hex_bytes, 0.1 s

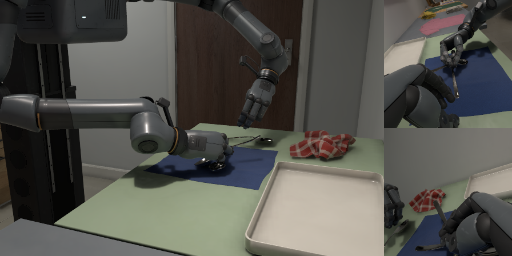R 74 292 886, 39 48 78, 91 -8 -40, 0, tips 16 43 122, 24 51 125, 6 49 123, -14 43 57. L 150 258 1034, -39 92 4, 12 1 99, 19, tips 17 -29 124, 25 -65 124, 6 -64 125, -13 -40 67. Base. Camera 333, 0 26 97, 100 0 0

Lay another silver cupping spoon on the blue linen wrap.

800800800800800800FFF7F37B582680D82380C8008258197FE8077E67FF80F7F381A81F82DCC2800800800800800800800800800800800800800800800
